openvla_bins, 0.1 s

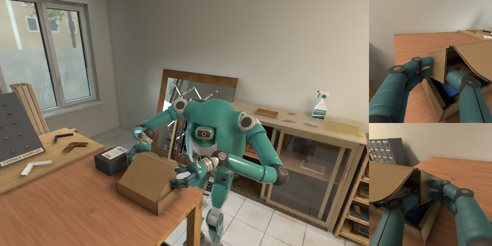R -226 183 967, -13 52 -84, -99 -8 11, 0, tips 0 -12 147, 12 5 144, -12 6 144. L -45 235 853, -85 34 -40, -51 -34 79, 2, tips 0 16 146, 12 -4 145, -12 -2 144. Base. Camera 637, 2 -93 -38

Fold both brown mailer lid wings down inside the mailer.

129 128 128 128 128 128 0 128 128 128 128 128 128 128 128 128 127 128 128 128 128 128 15 128 129 128 128 126 128 128 127 128 128 128 128
